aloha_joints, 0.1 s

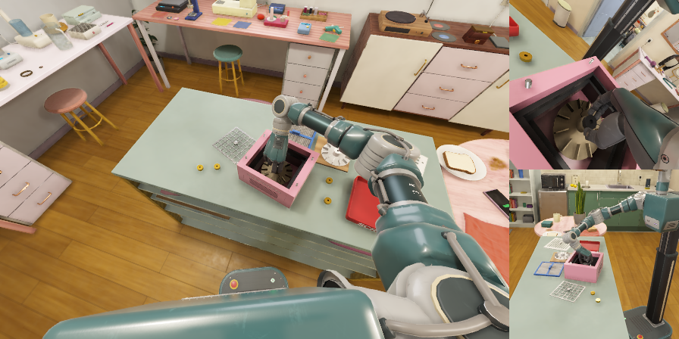R joints 63 30 -76 68 99 -101 -125, 502 -130 69, 2 2 -100, -95 32 -1, 23, tips 16 25 124, 24 64 125, 6 63 125, -10 43 56, -22 42 51. Torso joints 760. Base. Head -5 58. Camera 125 -10 667, 52 -4 -85, -9 -100 0
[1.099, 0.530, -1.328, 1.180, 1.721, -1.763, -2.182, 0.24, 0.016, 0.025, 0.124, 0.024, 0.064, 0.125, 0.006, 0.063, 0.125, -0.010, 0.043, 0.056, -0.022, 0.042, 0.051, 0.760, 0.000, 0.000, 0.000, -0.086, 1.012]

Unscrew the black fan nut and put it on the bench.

[1.187, 0.451, -1.499, 1.165, 1.659, -1.869, -2.512, 0.08, 0.016, 0.036, 0.122, 0.023, 0.062, 0.125, 0.006, 0.062, 0.124, -0.011, 0.043, 0.056, -0.022, 0.042, 0.051, 0.760, 0.000, 0.000, 0.000, -0.084, 1.009]
